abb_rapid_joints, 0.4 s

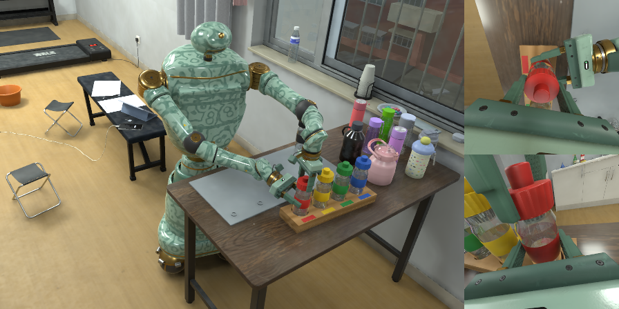R joints 69 -18 -88 44 -20 -39 -74, 651 225 842, 84 50 -21, 51 -86 0, 61. L joints 91 23 -65 58 115 -127 -16, 648 223 920, 0 0 -100, -100 2 0, 58. Torso joints 247. Base. Camera 1729 -513 1840, -78 31 -54, 34 94 6
T_ROB_R: MoveAbsJ [68.7,-17.8,-87.5,44.1,-19.7,-39.1,-73.7], vmax, fine, tool0;
T_ROB_R: g_MoveTo 60.8;
T_ROB_L: MoveAbsJ [90.7,23.5,-64.7,57.8,115.0,-126.7,-16.0], vmax, fine, tool0;
T_ROB_L: g_MoveTo 58.3;
Set_torso [246.7];
Set_base [0.0,0.0,0.0];

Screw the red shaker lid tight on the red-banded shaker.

T_ROB_R: MoveAbsJ [68.7,-17.7,-87.4,44.2,-19.7,-39.0,-73.6], vmax, fine, tool0;
T_ROB_R: g_MoveTo 50.9;
T_ROB_L: MoveAbsJ [90.0,23.3,-63.5,57.9,114.4,-127.4,-23.6], vmax, fine, tool0;
T_ROB_L: g_MoveTo 48.5;
